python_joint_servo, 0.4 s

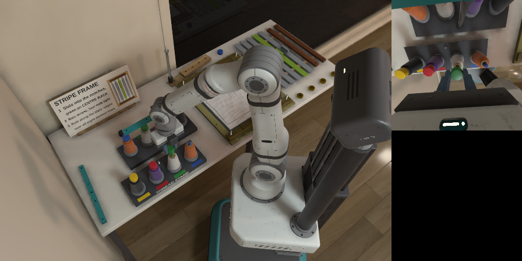R joints 11 6 131 0 43 38, 409 -69 965, 0 0 -100, -76 -66 0, 29. Torso joints 469. Base. Camera 213 562 1998, 9 -57 -82, -99 -10 -4
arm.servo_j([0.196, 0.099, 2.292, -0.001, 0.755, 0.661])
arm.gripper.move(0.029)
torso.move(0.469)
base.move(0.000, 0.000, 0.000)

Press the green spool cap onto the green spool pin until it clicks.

arm.servo_j([0.193, 0.120, 2.317, 0.000, 0.708, 0.662])
arm.gripper.move(0.001)
